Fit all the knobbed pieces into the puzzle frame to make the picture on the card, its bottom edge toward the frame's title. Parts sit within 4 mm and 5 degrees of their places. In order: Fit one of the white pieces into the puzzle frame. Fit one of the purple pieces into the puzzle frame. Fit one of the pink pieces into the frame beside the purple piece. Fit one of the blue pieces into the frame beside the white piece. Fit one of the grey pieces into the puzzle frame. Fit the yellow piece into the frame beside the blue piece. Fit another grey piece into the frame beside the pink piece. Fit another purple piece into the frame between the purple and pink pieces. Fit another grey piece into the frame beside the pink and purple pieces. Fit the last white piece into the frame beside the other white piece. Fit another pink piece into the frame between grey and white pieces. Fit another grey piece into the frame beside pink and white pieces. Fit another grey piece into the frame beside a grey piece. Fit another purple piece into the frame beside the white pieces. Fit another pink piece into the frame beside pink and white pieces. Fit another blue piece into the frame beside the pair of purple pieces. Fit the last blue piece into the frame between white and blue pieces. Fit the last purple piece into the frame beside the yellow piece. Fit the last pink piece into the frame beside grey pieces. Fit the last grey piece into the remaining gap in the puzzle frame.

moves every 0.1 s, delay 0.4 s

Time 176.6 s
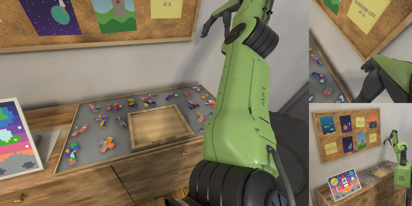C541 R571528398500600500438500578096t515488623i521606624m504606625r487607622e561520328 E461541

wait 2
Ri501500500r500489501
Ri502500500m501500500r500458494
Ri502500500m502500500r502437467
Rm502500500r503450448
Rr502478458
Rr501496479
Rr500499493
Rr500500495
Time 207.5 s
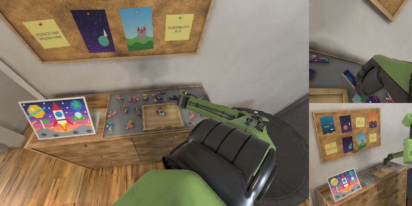C552 R546659379501597524543478588004t515537624i524555625m506558625r490540562e591598298 E460552

R491501484493525503500
R494501488495519502500
R498511493497511502500
R500521498498504502500
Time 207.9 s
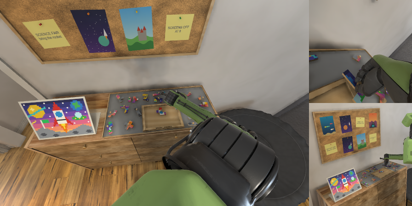C552 R542660370502599512578491561004t515537624i524555625m506558625r490540562e577614297 E460552

R501517500
R501507500
R500501500500500500500
hold
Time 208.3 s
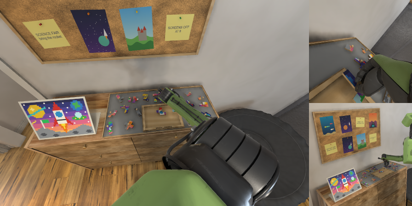C552 R540664366500600505591498542004t515537624i524555625m506558625r490540562e567620298 E460552

hold
R499500500
R499501501500499500500
R499503501
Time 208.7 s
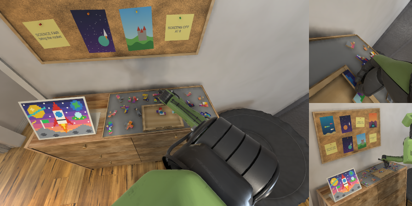C552 R540667366499600504591499542004t515537624i524555625m506558625r490540562e566621297 E460552

R499504500
R500504500500500500500
R500503500500500500500
R500503500
R500503501
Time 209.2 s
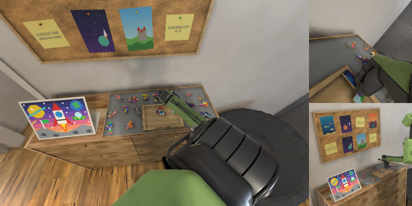C552 R539668366499600504591500542004t515537624i524555625m506558625r490540562e565621297 E460552

R501502501500500500500
R500501500
hold
hold
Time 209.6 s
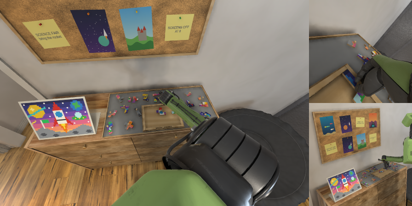C552 R539669366498600503591500542004t515537624i524555625m506558625r490540562e565621297 E460552

Rt501502500i499499500
Rt500501500i500499500m500499500
Rt500499500i500501500m500502500
Rt500497500i500503500m500503500
Rt500496500i500504500m500504500
hold
Ri500503500m500501500r500500501
Rm500499500r500500502
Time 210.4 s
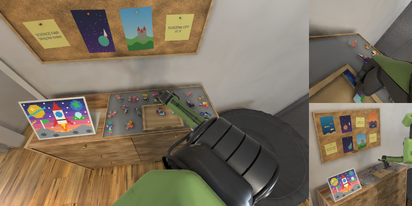C552 R539670367498600503591500542005t515537625i524556626m506558625r490540562e565621297 E460552

Rm500499500r500500503
R500499500
R500493500
R499482500501500498500
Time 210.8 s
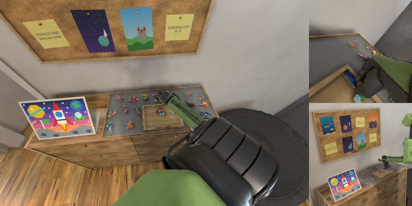C552 R540670367498600503591500542013t515533625i524560626m506562625r490540563e565621297 E460552

R503479496500502497500t500498500i499502500m500503500
R510487488499507495500
R512496486498509496500i500502500m500502500
R508499491
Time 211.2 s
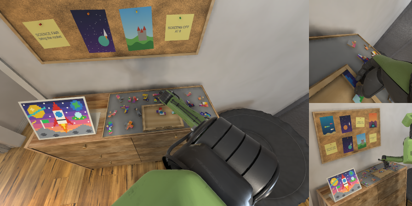C552 R539668366499600504591500542013t515533625i524561626m506561625r490540565e565621297 E460552

hold
hold
R500500501500500500500
B500500496
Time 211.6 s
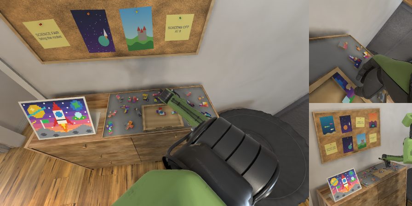C552 R543663362504600502594495534017t515531625i524563626m506563625r490540566e567620298 E460552

B500500483
B500500465
R501500499 B500500452
B500500449
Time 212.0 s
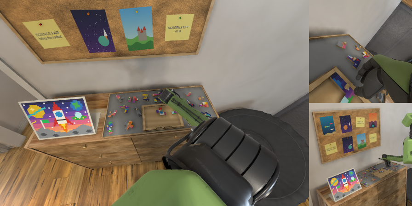C552 R544663362505600502594495534018t515531625i524563626m506563625r490540566e567619298 E460552

B500500457
B500500474
hold
hold
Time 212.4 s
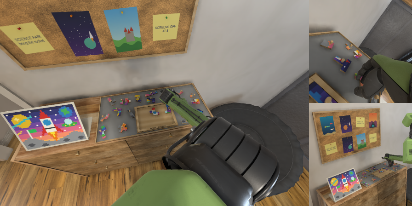C552 R544663362505600502594495534018t515531625i524563626m506563625r490540566e566619299 E460552

hold
R500500500
hold
hold
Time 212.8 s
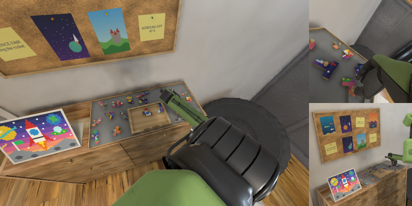C552 R544663362505600502594495534018t515531625i524563626m506563625r490540566e567619298 E460552

hold
R500506499
R501513498499500501500
R501515498
